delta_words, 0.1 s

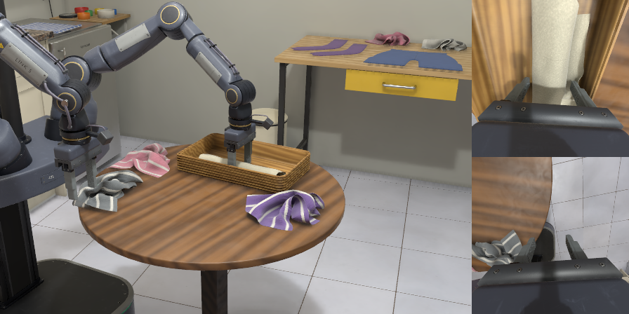R -360 599 1228, 0 100 0, -40 0 -91, 62. L 13 700 1596, 0 100 0, -50 0 -87, 84. Camera 731, 0 39 92, 100 0 0

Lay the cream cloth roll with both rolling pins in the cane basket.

L down 7 tipaway 0
